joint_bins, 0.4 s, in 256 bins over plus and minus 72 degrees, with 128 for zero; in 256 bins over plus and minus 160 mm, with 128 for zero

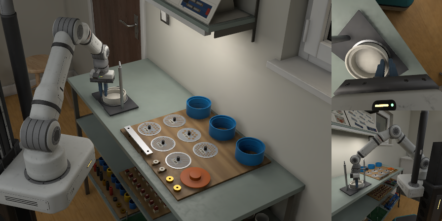R joints -92 46 86 0 47 -8, 35 614 46, 0 1 -100, -99 -17 0, 11. Torso joints 531. Base. Camera 764 -1030 1099, -20 81 -54, 97 25 0

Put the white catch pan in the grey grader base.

128 129 128 128 127 128 0 128 128 128 128
